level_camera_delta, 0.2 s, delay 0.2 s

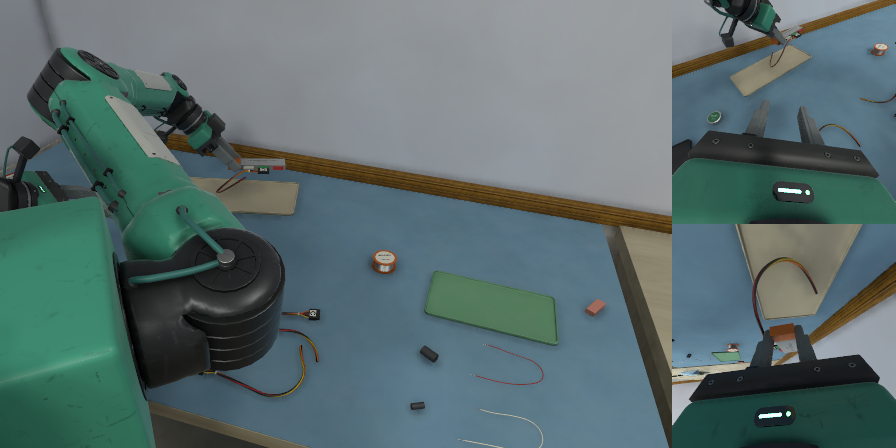R -213 540 1022, 62 78 9, -13 -1 99, 31. L -406 486 746, 53 45 72, 69 26 -67, 42. Camera 657, 2 57 82, 100 -4 0

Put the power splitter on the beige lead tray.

R499578524498492497469 L490501496500500500500
